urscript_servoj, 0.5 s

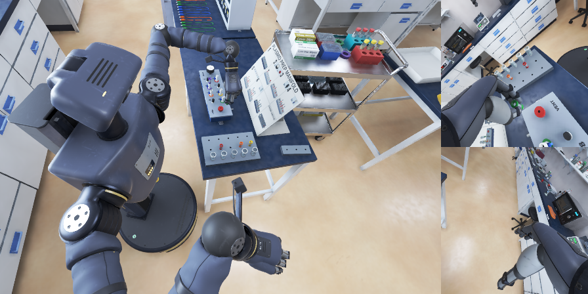R joints 105 53 -70 118 79 -98 62, 484 -200 1110, 0 0 -100, 100 0 0, 96, tips 15 -12 123, 21 106 124, 4 106 125, -13 107 122, -28 104 102. L joints 77 107 -75 112 128 -75 -68, 328 435 948, 0 0 -100, -36 93 0, 4, tips 15 -37 124, 24 -55 125, 6 -58 125, -10 -42 57, -22 -42 51. Torso joints 615. Base. Camera 349 -263 1663, -1 51 -86, 98 17 9
servoj([1.8331, 0.9282, -1.2233, 2.0627, 1.3871, -1.7079, 1.0833]) # right
rq_move(0) # right
set_thumb([0.015, -0.012, 0.123]) # right
set_index([0.021, 0.106, 0.124]) # right
set_middle([0.004, 0.106, 0.125]) # right
set_ring([-0.013, 0.107, 0.122]) # right
set_little([-0.028, 0.104, 0.102]) # right
servoj([1.3379, 1.8743, -1.3087, 1.9564, 2.2416, -1.3055, -1.1850]) # left
rq_move(243) # left
set_thumb([0.015, -0.037, 0.124]) # left
set_index([0.024, -0.055, 0.125]) # left
set_middle([0.006, -0.058, 0.125]) # left
set_ring([-0.010, -0.042, 0.057]) # left
set_little([-0.022, -0.042, 0.051]) # left
set_torso([0.615])
set_base([0.000, 0.000, 0.0000])

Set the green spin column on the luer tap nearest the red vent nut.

servoj([1.8323, 0.9286, -1.2240, 2.0618, 1.3858, -1.7070, 1.0821]) # right
servoj([1.3228, 2.0252, -1.3615, 1.8535, 2.2571, -1.2384, -1.1758]) # left
rq_move(255) # left
set_thumb([0.016, -0.046, 0.121]) # left
set_index([0.023, -0.050, 0.123]) # left
set_middle([0.006, -0.053, 0.123]) # left
set_ring([-0.010, -0.043, 0.056]) # left
set_little([-0.021, -0.041, 0.052]) # left
set_base([0.000, 0.000, -0.0001])
